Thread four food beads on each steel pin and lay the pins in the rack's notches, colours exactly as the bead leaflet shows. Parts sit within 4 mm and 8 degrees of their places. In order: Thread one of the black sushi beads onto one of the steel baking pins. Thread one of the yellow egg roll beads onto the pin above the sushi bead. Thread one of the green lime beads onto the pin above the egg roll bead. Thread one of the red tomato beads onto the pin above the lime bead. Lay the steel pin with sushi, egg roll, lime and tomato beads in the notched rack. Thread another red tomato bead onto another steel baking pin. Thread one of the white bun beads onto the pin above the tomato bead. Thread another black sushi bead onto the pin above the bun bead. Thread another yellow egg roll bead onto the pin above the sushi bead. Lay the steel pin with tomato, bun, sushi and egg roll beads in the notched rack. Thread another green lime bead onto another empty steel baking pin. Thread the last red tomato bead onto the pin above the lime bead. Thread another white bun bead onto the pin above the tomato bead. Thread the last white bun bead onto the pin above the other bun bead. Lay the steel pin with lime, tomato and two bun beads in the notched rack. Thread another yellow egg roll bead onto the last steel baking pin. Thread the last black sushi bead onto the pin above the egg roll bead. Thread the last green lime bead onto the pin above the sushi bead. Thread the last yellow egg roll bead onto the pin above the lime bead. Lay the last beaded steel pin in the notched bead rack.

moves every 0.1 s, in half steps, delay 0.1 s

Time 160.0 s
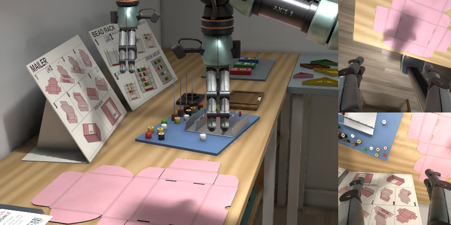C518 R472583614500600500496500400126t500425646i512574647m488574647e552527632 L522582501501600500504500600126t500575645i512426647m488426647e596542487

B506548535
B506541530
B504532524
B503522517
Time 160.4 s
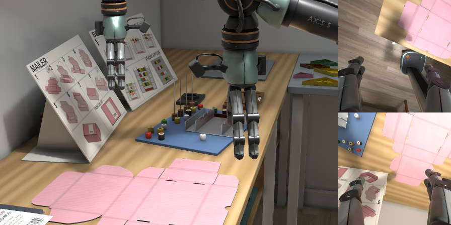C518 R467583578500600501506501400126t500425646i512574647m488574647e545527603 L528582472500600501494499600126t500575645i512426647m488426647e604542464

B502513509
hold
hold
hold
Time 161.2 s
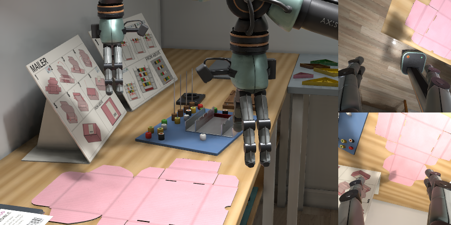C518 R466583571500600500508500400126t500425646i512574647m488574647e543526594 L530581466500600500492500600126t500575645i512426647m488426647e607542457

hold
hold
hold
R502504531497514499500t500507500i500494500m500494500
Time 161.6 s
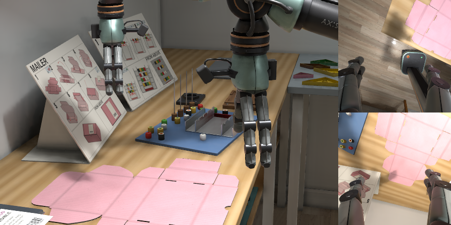C518 R466583571500600500508500400126t500425646i512574647m488574647e543526594 L530581466500600500492500600126t500575645i512426647m488426647e607542457

R502510561494526500500t500512500i500488500m500488500
R504512585492534501500t500511500i500489500m500489500 L503498501
R510510598492536503500t500509499i500490499m500490499
R519508599494534502500t500507500i500489500m500489500
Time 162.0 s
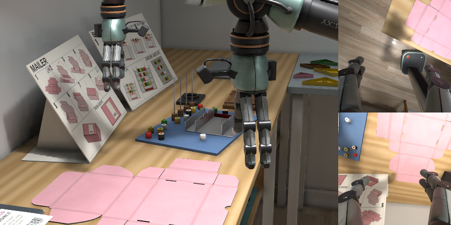C518 R467585584500600496488496401108t500437646i512562647m488562647e544532601 L530581465500600500492500600126t500575645i512426647m488426647e607542457

R526506595496532501500t500506500i500489500m500489500
R533500590499530503500t500506500i500488500m500488500
R539498590499528504500t500506500i500489500m500489500
R545494588499524504500t500507500i500496500m500496500
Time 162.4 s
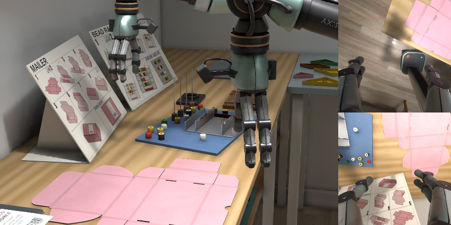C518 R472586604496600494465493407087t500445646i512549647m488549647e552541614 L530581466500600500492500600126t500575645i512426647m488426647e607542457

R551492586501520504500t500508500i500496500m500496500
R555488581503516503500t500509500
R560486577503514503500t500503500i500493500m500493500
R563482572503510503500t500499500i500499500m500499500
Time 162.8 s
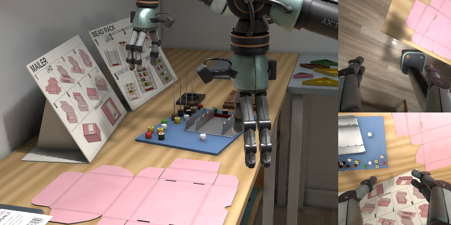C518 R483584622492600496452492413073t500454646i512544647m488544647e563548629 L530581466500600500492500600126t500575645i512426647m488426647e607542457

R568480570504506501500t500502500
R569480567504504499500t500509499i500495499m500495499
R570478563504500499500t500502500i500501500m500501500
R571476560505498496500t500500499
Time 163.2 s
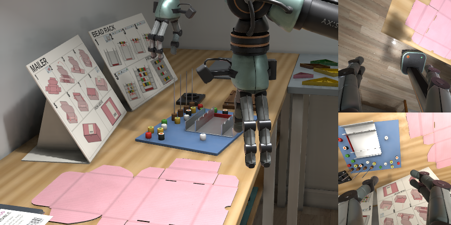C518 R498580637490600499448494415065t500458646i512540646m488540646e576549647 L530581466500600500492500600126t500575645i512426647m488426647e607542457

R570476556505496496500t500497500
R560480545505494496500t500499500
R546484531502494495500
R524490515
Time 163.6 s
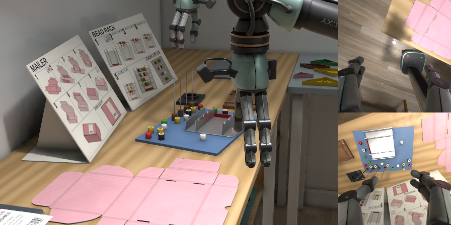C518 R511576648493600503451499413070t500456645i512543647m488543647e587541668 L530581466500600500492500600126t500575645i512426647m488426647e607542457

hold
R502498499
hold
R500502500t500504500i500496500m500496500
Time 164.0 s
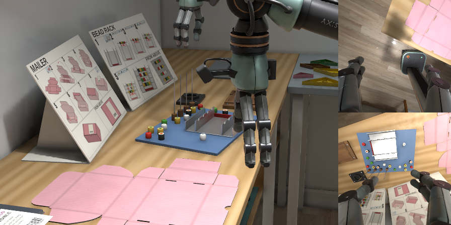C518 R513575649494600503452499412070t500456645i512543647m488543647e589538673 L530581466501600500492500600126t500575645i512426647m488426647e607542457

R488520489t500512500i500488500m500488500
R471540478t500512500
R462560469t500512500i500488500m500488500
R459576466502502499500t500512500i500488500m500488500
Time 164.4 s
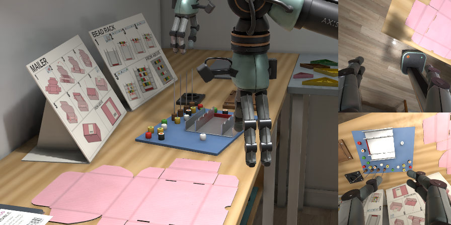C518 R509581646494600502452499412050t500466646i512533647m488533647e587543666 L530581466500600500492500600126t500575645i512426647m488426647e607542457

R461584467501506496500t500512500i500487500m500487500
R464586470497508492500t500504499i500496499m500496499
R466588474496510493500t500513496i500489497m500489497
R466590476496510493500t500503499i500497499m500497499
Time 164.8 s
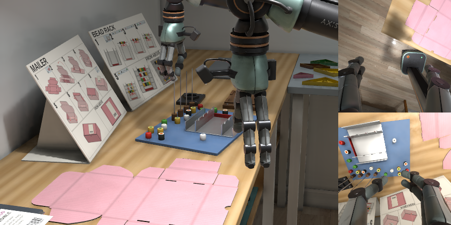C518 R501598640498600502449501414028t500477645i512522647m488522647e581551647 L530581465500600500492500600126t500575645i512426647m488426647e607542457

R469586479496510493500t500512497i500490498m500490498
R474584479494510494500t500498502i500501501m500501501
R477578482494510494500t500504500i500497500m500497500
R482572483496510495500t500495503i500504502m500504502
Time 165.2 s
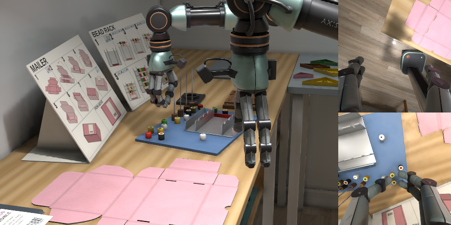C518 R494617635505600497442501418012t500486643i512515645m488515645e571550637 L530581466500600500492500600126t500575645i512426647m488426647e607542457

R488558489497506497500t500496501
R496544493497504497500t500496501
R499522498i500501500m500501500
hold
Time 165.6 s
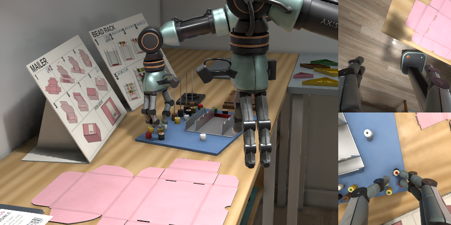C518 R491631632509599494438501421021t500481645i512518647m488518647e562547633 L530581466500600500492500600126t500575645i512426647m488426647e607542457

hold
hold
hold
R503498501
R504512501500506500500
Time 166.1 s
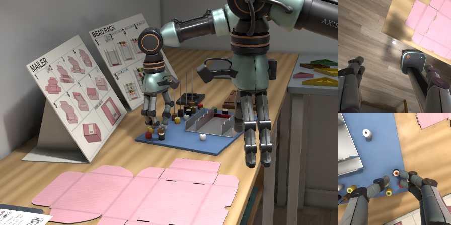C518 R491631632509599494438501421021t500481645i512518647m488518647e561547633 L530581466500600500492500600126t500575645i512426647m488426647e607542457

R506536498498514501500
R505542496498514501500t500505500i500495500m500495500
R503532497
R504516499501502502500t500505500i500495500m500495500
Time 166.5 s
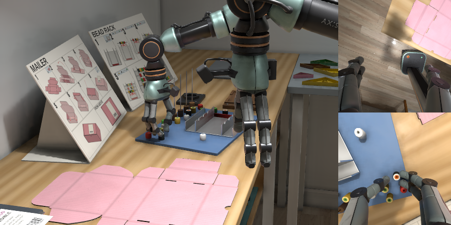C518 R492638631508599493433500426019t500481645i512518647m488518647e559546632 L530581466500600500492500600126t500575645i512426647m488426647e607542457

Rt500505500i500495500m500495500
R504500501t500505500i500495500m500495500
Rt500499500i500499500m500495500
R504486505t500502499i500498499m500498499
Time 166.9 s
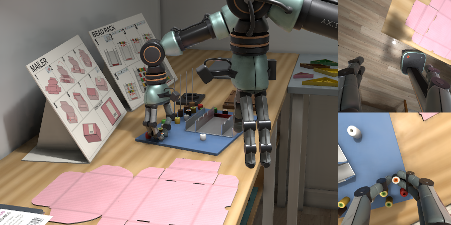C518 R492640631507599493432500427010t500486646i512513647m488513647e558545631 L530581466500600500492500600126t500575645i512426647m488426647e607542457

R506462511499502498500t500506497i500496498m500496498
R508436525500506500500t500510496i500494497m500496497
R518424540500514500500t500508497i500495498m500496498
R527420554500520500500i500494498m500495498
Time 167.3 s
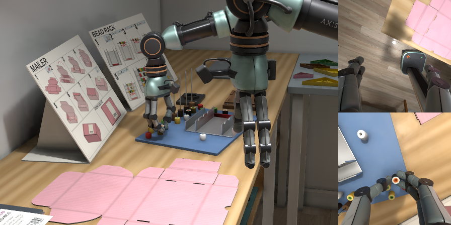C518 R492633633507599493430500428008t500487645i512512647m488512646e563548634 L530581466501600500492500600126t500575645i512426647m488426647e607542457

R532422563500520500500t500508497m500494498
R536424574499522498500i500493498
R535432579497522499500
R535438585498522501500
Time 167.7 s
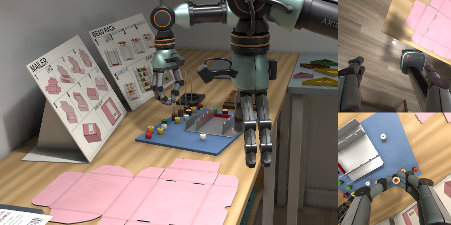C518 R498616646506600492420500439007t500488645i512512647m488512646e574549648 L530581466500600500492500600126t500575645i512426647m488426647e607542457

R539446588500522500500
R537452591499520498500
R534458592499520498500
R532462599500522500500
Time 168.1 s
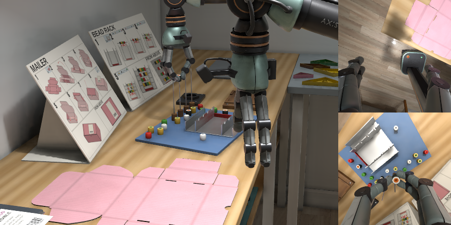C518 R506604665504599491412500453007t500488645i512512647m488512646e583540668 L530581466500600500492500600126t500575645i512426647m488426647e607542457

R532470599500522500500
R530476602500522500500
R527482598498520501500
R524488589500518500500
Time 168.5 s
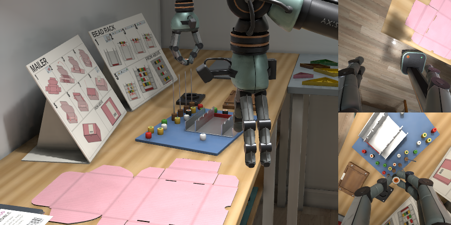C518 R512598686503599490405500468007t500488645i512512647m488512646e589525685 L530581466500600500492500600126t500575645i512426647m488426647e607542457

R516494566500514500500
R510496537500508500500
R505496515
hold
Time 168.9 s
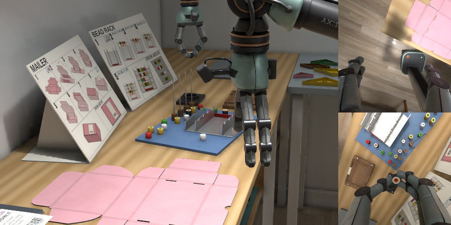C518 R516596701502599489402500478007t500488645i512512647m488512646e590517691 L530581466500600500492500600126t500575645i512426647m488426647e607542457

hold
hold
hold
hold
R506498498
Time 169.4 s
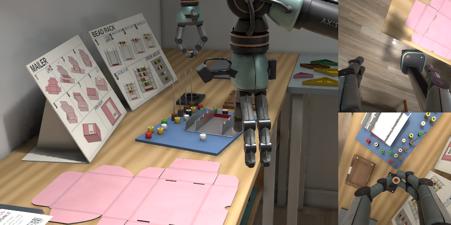C518 R516596702502599490402500478007t500488645i512512647m488512646e590517691 L530581466500600500492500600126t500575645i512426647m488426647e607542457

hold
R504496499
hold
hold
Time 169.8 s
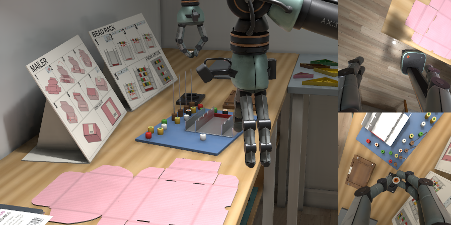C518 R516596702502599490402500478007t500488645i512512647m488512646e590517691 L530581466500600500492500600126t500575645i512426647m488426647e607542457

R501524489
R498548482
R499542485
R501522496
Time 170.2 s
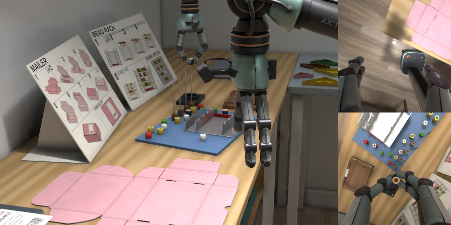C518 R516603699502599489402500478007t500488645i512512647m488512646e589522688 L530581466500600500492500600126t500575645i512426647m488426647e607542457

R502516499
R504520499
R504538499
R504558501
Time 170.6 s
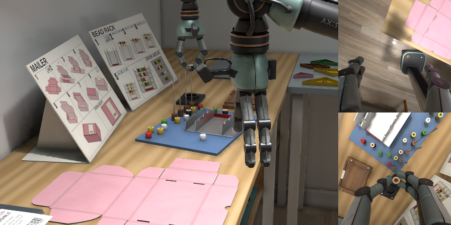C518 R516608699502599490402500478007t500488645i512512647m488512646e588526685 L530581466500600500492500600126t500575645i512426647m488426647e607542457

R503570501
R503570501t500506498i500494498m500496499
R504560499t500502499i500498499m500499499
R504544499t500499500i500501500m500501500
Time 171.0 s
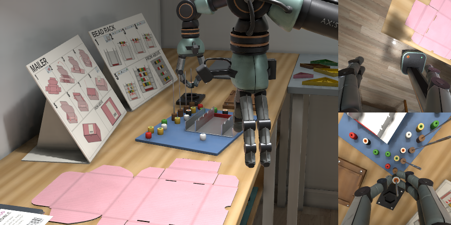C518 R516623699502599489402500478007t500488645i512512647m488512646e583533677 L530581466500600500492500600126t500575645i512426647m488426647e607542457

R502522499t500498500i500502500m500502500
Rt500497500i500503500m500503500
R504498499t500496500i500504500m500504500
R504498499t500496500i500505500m500505500
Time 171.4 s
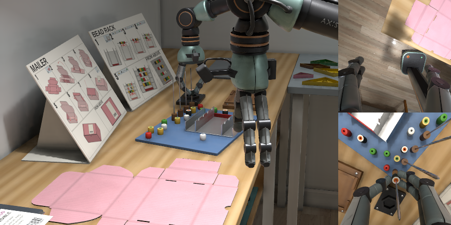C518 R516628700502599490402500478013t500485645i512515647m488515646e580535674 L530581466500600500492500600126t500575645i512426647m488426647e607542457

Rt500497500m500503500
R500492500t500498500i500502500
R502464499
R503432501
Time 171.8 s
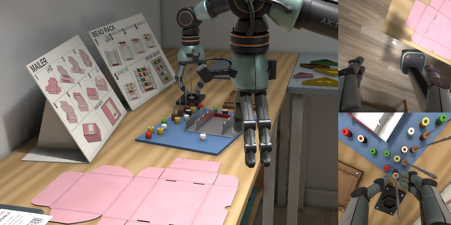C518 R516627699502599490402500478020t500481645i512519647m488518646e580535674 L530581466500600500492500600126t500575645i512426647m488426647e607542457

R503406501
R503394497500498500500
R499400484500490500500
R493414467500480500500
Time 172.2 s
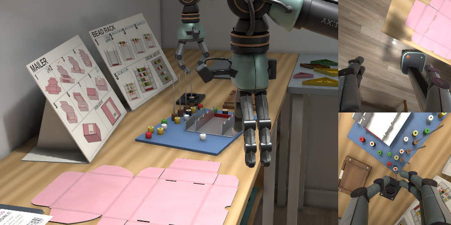C518 R516609699502600491403500478020t500481645i512519647m488518646e588527684 L530581466500600500492500600126t500575645i512426647m488426647e607542457

R483442443500464500500
R476474424502450499500
R472498417502444499500
R471508415503444501500
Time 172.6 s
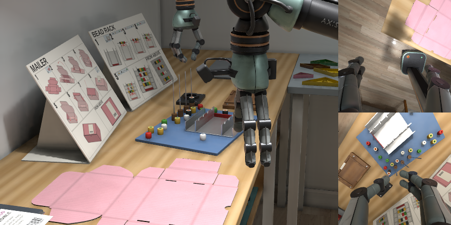C518 R512597686504600493414500449020t500481645i512519647m488518646e589525686 L530581466500600500492500600126t500575645i512426647m488426647e607542457

R472518419503444503500
R471526421503444503500
R470534424503444501500
R468538426503444501500
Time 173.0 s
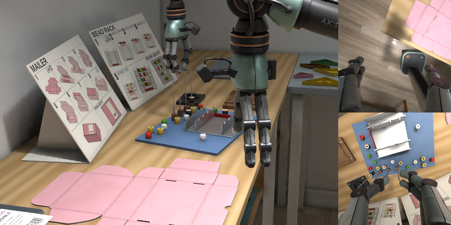C518 R506601671505600497439500421020t500481645i512519647m488518646e583538671 L530581466500600500492500600126t500575645i512426647m488426647e607542457

R470544432501444504500
R470550432501442504500
R470554438501444504500
R470558443502444506500
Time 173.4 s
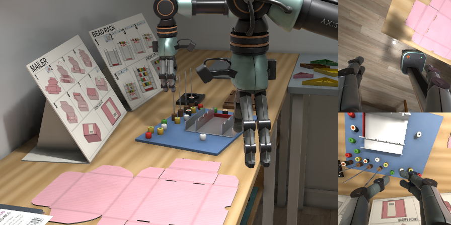C518 R498612654504600500482501402020t500481645i512519647m488518646e576547653 L530581466500600500492500600126t500575645i512426647m488426647e607542457

R472564448502442506500
R476566455499446504500
R483558470499454504500
R490548482499464504500
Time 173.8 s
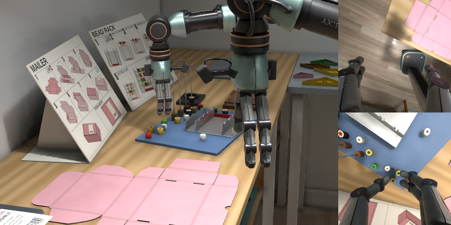C518 R492627643501600501523501403020t500481645i512519647m488518646e569549640 L530581466500600500492500600126t500575645i512426647m488426647e607542457

R496528493501480502500
hold
hold
hold
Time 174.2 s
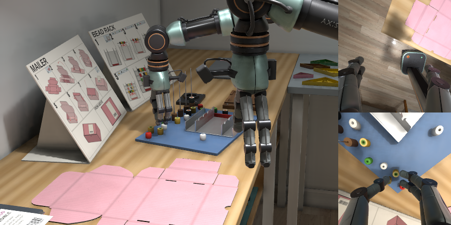C518 R490632641500600502535502406020t500481645i512519647m488518646e566548637 L530581466500600500492500600126t500575645i512426647m488426647e607542457

hold
hold
R501498504
hold
hold
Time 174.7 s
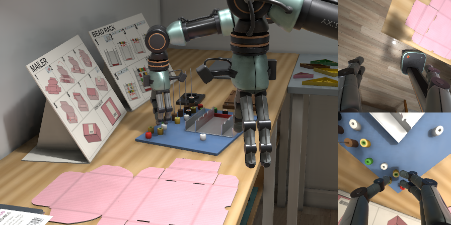C518 R490632642500600502535502406020t500481645i512519647m488518646e566549637 L530581466500600500492500600126t500575645i512426647m488426647e607542457

hold
R502522499498506501500
R499546498498514501500t500504500i500495500m500496500
R499542498t500505500i500494500
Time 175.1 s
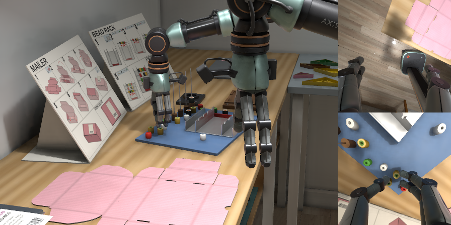C518 R491635642500600501532501405020t500481645i512519647m488518646e565548637 L530581466500600500492500600126t500575645i512426647m488426647e607542457

R500524500t500505500i500494500m500496500
R503510501t500505500i500494499m500495500
Rt500505500i500494499
Rt500500499i500494500m500498500
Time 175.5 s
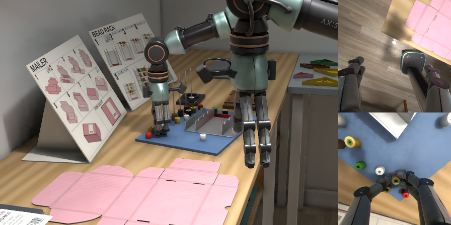C518 R490640641500600501529501404011t500486646i512513647m488514647e562547635 L530581466500600500492500600126t500575645i512426647m488426647e607542457

R503496503t500503498i500499499
R508474506t500506497i500497498m500496498
R514448510t500510496i500495497m500494497
R530432519
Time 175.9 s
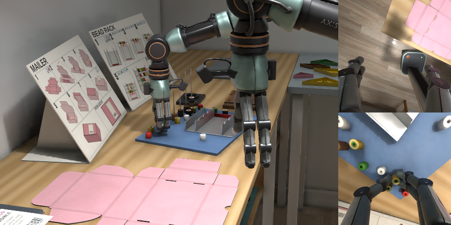C518 R491636642500600501529501404008t500487645i512511647m488513647e564547636 L530581466501600500492500600126t500575645i512426647m488426647e607542457

R544428529t500508497m500494498
R553426543498498501500i500494498
R557426555498496501500
R559430567500494500500
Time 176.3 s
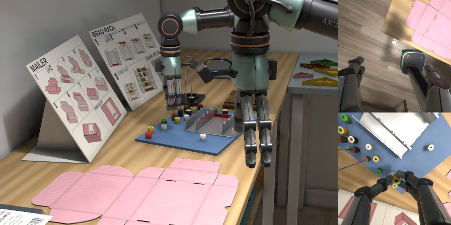C518 R500621649499600501530501405007t500488645i512511646m488513646e578551646 L530581466500600500492500600126t500575645i512426647m488426647e607542457

R555434574499494498500
R549440582497494499500
R544446591497494499500
R534454598499492498500
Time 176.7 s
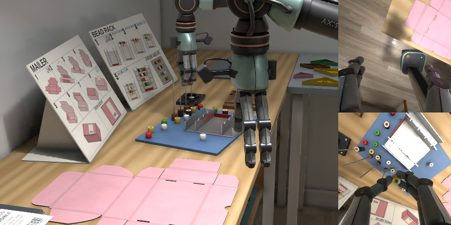C518 R511608666499600500534501406007t500488645i512511647m488513646e590543667 L530581466500600500492500600126t500575645i512426647m488426647e607542457

R524462602499494498500
R513470606500494500500
R501480603498494501500
R497488584
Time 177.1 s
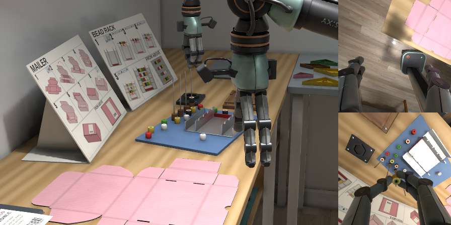C518 R515600688500600500539500408007t500488645i512511647m488513646e594526685 L530581466500600500492500600126t500575645i512426647m488426647e607542457

R495492561500496500500
R498496530
hold
hold
